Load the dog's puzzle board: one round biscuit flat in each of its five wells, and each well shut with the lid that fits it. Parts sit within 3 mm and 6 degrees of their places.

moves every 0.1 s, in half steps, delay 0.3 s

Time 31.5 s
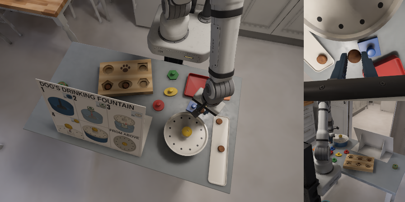C568 R543673303500600499425500566027e532542359

R409502554501494502500
R406502554501496502500
R405502552501496502500
R405502552500494500500
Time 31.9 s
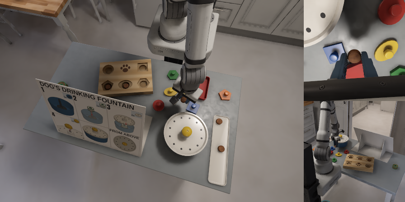C568 R524673316501600500422501563027e523537367

R407502551500494500500
R405500552501494502500
R407500551501494502500
R418502545501494502500
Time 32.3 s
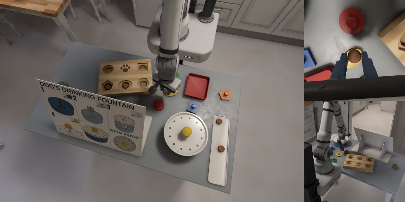C568 R504674327501600500420501559027e514534373

R429502537501496502500
R446502527
R462500518501498502500
R481500511
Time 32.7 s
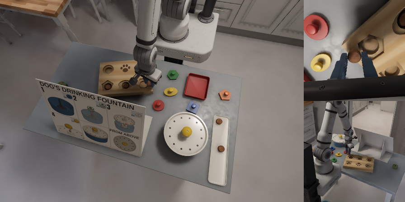C568 R485674338501600500417501556027e505533378

hold
hold
hold
R499508498
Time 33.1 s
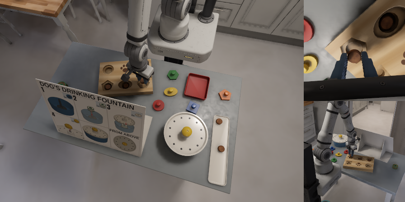C568 R478674341500600500416500555027e501533380

R499518498
R499526498
R500530500
R500526500
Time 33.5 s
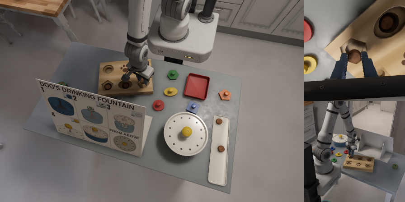C568 R478675341500600500417500555027e501534379

R500516500
R500508500
hold
hold
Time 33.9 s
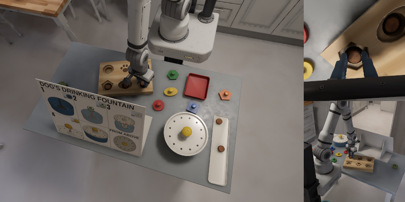C568 R478681341500600500417500555027e498537374

hold
R500498500500500500503
hold
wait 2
R500490500
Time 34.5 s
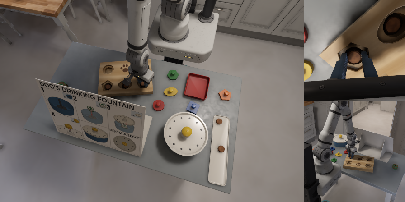C568 R478682341500600500417500555027e497537373

R500472500
R488464500
R470470500
R449482498
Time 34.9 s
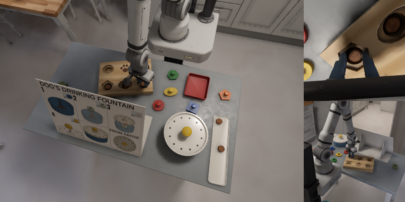C568 R478681341500600500417500555030e497537373

R430492497
R426498497
R432504496
R448506497
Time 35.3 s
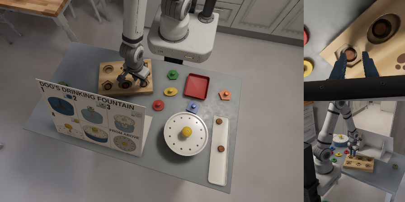C568 R472675341500600500417500555030e498535379

R463504500
R478502501
hold
hold
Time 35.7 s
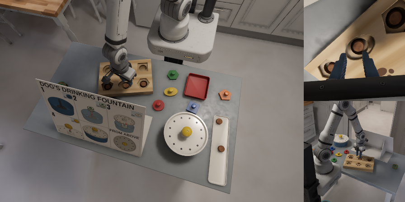C568 R458675340500600500417500555030e490537377

hold
R500500500
R500502500500500500470
R502512499
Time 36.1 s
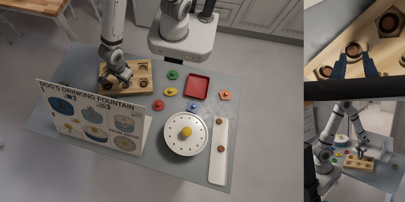C568 R455675340500600500417500555030e489538377

R504522498
R502526499
R500524500
R500520500
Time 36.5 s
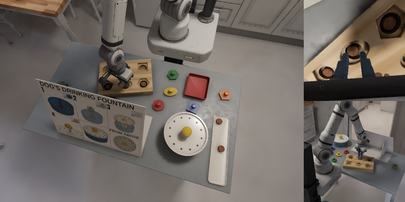C568 R455677340500600500417500555017e488538376

R500514500
hold
hold
hold
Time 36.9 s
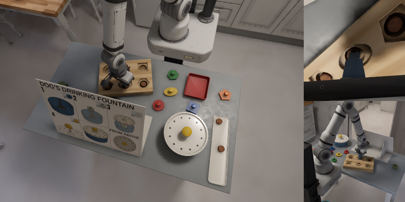C568 R455682340500600500417500555000e485541373

R498502501
R496502502
R495502503
hold
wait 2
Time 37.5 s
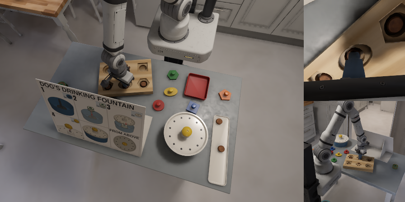C568 R455682340500600500417500555000e485541373

R500480500500500500536
R504462498
R528466489
R556484478500498500500
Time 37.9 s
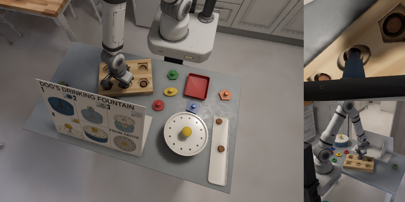C568 R455682340500600500417500555000e484541373

R580496467
R591498462500498500500
R597500461500496500500
R599500460
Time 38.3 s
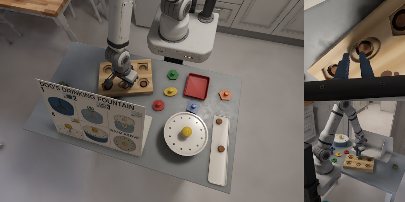C568 R463676337500600500416500554023e491538375

R599500460499498498500
R599500460499498498500
R599500460499496498500
R599498460
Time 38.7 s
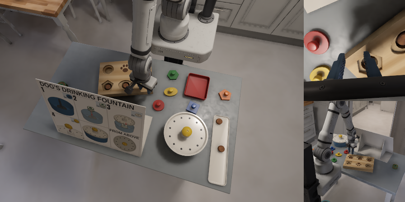C568 R484676328499600500415499553036e501537371

R598498458499498498500
R600498457499498498500
R600500457500496500500
R600500457
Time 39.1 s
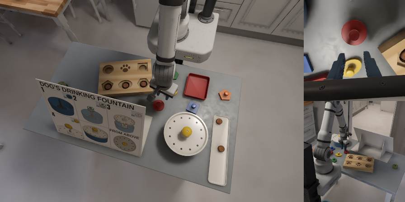C568 R505676320499600500414499551036e512537367

R599498455499498498500
R597498456499498498500
R596496454501496497500
R598496453
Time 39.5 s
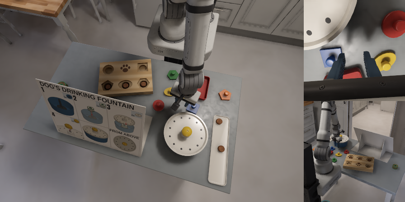C568 R527676311499600500413499549036e522539363

R597498452499498498500
R595500453
R584504458499498498500
R572508465
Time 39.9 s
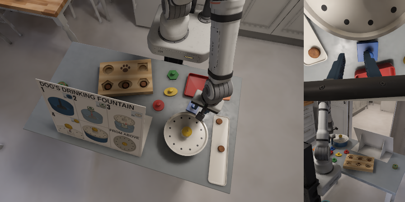C568 R547675301500600501412499548036e532543358

R552512474500498500500
R532514483
R514510492
hold
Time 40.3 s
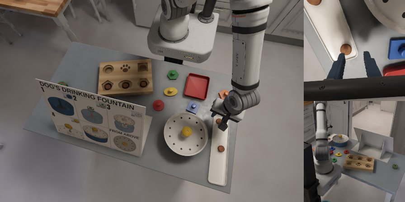C568 R565677292500600500411500547036e542549353

hold
hold
R500500500
R500504500
R501512502
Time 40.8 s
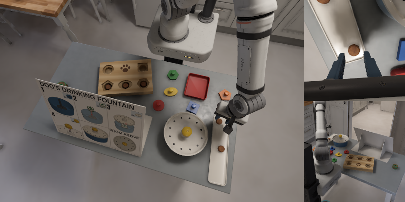C568 R567678291500600500411500546036e545551350

R501522502
R500530500
R500528500
R500520500
R500514500
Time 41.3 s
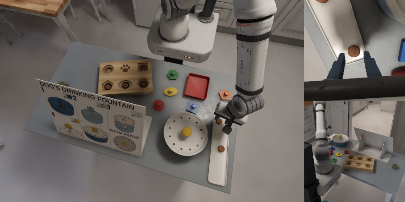C568 R568681291500600500411500546036e545553349

hold
hold
hold
hold
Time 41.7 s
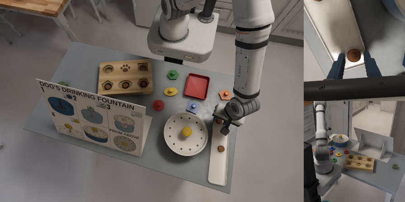C568 R568686291500600500411500546036e546555346

hold
R500500500500500500497
R500498500500500500496
hold
R500500500500500500497
hold
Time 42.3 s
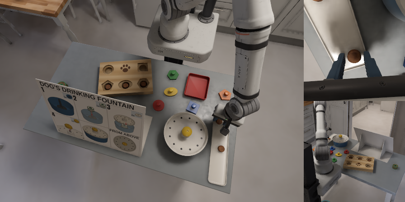C568 R568686291500600500411500546036e546555346

R500500500500500500497
hold
hold
hold
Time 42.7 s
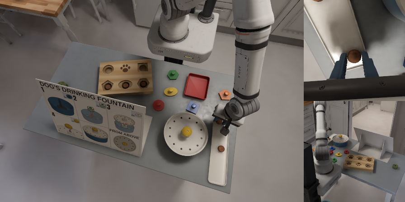C568 R568686291500600500411500546029e546555346

hold
R500476500
R496454502
R485442510
R465446519
R441454530
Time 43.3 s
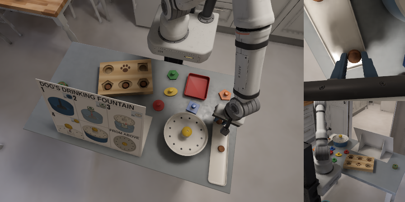C568 R568684291500600500411500546027e546554347

R421464543
R409474550
R406482549
R406488549500500500500
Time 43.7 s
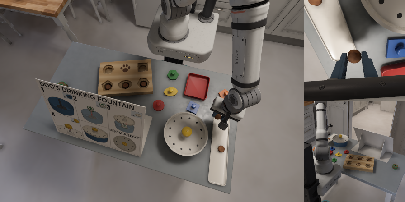C568 R560673295500600500411500546027e540546355

R407492551
R407494551
R404494550
R404496550
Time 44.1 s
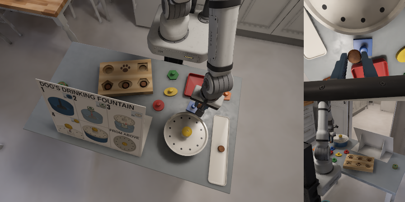C568 R541669305500600500411500546027e529539365

R404498550
R406500549
R406502549
R406502549
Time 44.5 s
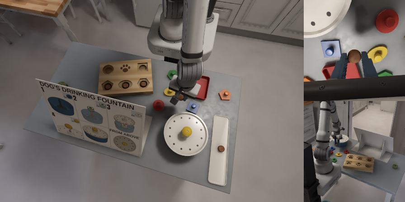C568 R523667315501600500411501546027e520534373

R406504549
R404504550
R404504550
R405504547
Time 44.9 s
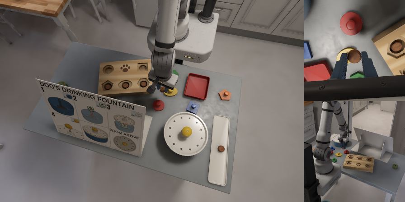C568 R500668327500600500411501546027e512532379

R405506547
R403508548
R404508550
R404508550
